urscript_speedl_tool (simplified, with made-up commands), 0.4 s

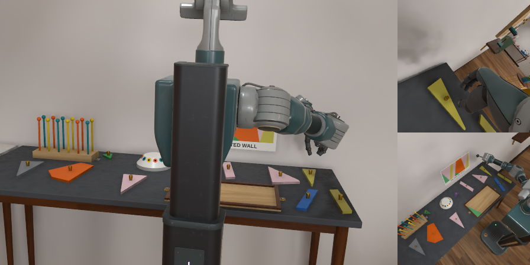R 498 459 1673, 1 100 0, 97 -1 25, 26, tips 15 26 124, 21 67 126, 4 66 125, -9 33 67, -20 34 61. Base. Camera 569, 1 23 97, 100 -4 0

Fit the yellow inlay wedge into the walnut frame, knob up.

speedl(in_tool([0.027, -0.019, 0.097, 0.00, 0.01, -0.03]), a=5)
rq_move(186)
set_thumb([0.000, 0.000, 0.000])
set_index([0.000, 0.000, 0.000])
set_middle([0.000, 0.000, 0.000])
set_ring([0.000, 0.000, 0.000])
set_little([0.000, 0.000, 0.000])
set_base([0.000, 0.000, 0.000])
